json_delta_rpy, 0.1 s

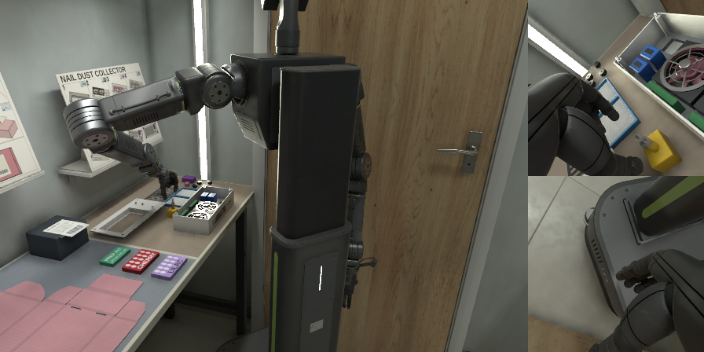R 0 -291 474, 29 -49 -82, -41 71 -57, 81, tips 13 -10 103, 18 89 104, 3 90 105, -11 90 102, -24 88 86. L 357 263 850, 5 -7 -100, -61 79 -9, 29, tips 12 -11 105, 12 -68 106, 5 -36 62, -8 -33 56, -18 -33 50. Base. Camera -882 588 1400, 81 -46 -36, -48 -88 2

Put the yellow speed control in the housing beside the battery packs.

{"left": {"position": {"x": 0.2, "y": -0.1, "z": -10.4}}}
